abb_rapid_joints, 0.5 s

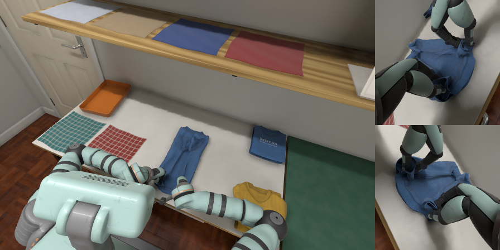R joints 81 50 -71 134 71 -102 112, 439 -44 826, 2 1 -100, 93 36 2, 1, tips 13 30 105, 17 44 104, 4 44 106. L joints 70 49 -59 135 73 -110 107, 438 58 826, 2 -1 -100, -93 35 -2, 0, tips 13 -33 105, 18 -43 106, 4 -42 105. Torso joints 146. Base. Camera 103 -170 1641, 64 22 -74, 38 -92 5
T_ROB_R: MoveAbsJ [81.4,50.0,-70.6,134.4,70.9,-102.0,112.5], vmax, fine, tool0;
T_ROB_R: g_MoveTo 1.3;
T_ROB_R: Set_thumb [13.4,30.4,104.7];
T_ROB_R: Set_index [17.3,44.4,104.1];
T_ROB_R: Set_middle [3.8,44.3,105.6];
T_ROB_L: MoveAbsJ [70.2,48.5,-59.3,135.5,72.5,-109.6,107.4], vmax, fine, tool0;
T_ROB_L: g_MoveTo 0.0;
T_ROB_L: Set_thumb [12.9,-32.7,104.9];
T_ROB_L: Set_index [18.0,-42.7,105.6];
T_ROB_L: Set_middle [4.1,-41.6,104.8];
Set_torso [145.8];
Set_base [0.0,0.0,0.0];

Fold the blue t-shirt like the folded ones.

T_ROB_R: MoveAbsJ [86.8,51.8,-67.0,131.7,80.2,-101.3,108.9], vmax, fine, tool0;
T_ROB_R: g_MoveTo 0.0;
T_ROB_R: Set_thumb [18.5,71.1,79.8];
T_ROB_R: Set_index [15.3,21.3,91.1];
T_ROB_R: Set_middle [4.4,29.3,96.6];
T_ROB_L: MoveAbsJ [76.1,50.4,-55.9,133.2,82.0,-110.1,105.9], vmax, fine, tool0;
T_ROB_L: Set_thumb [18.6,-73.0,78.5];
T_ROB_L: Set_index [14.6,-15.4,88.4];
T_ROB_L: Set_middle [4.2,-29.7,97.4];
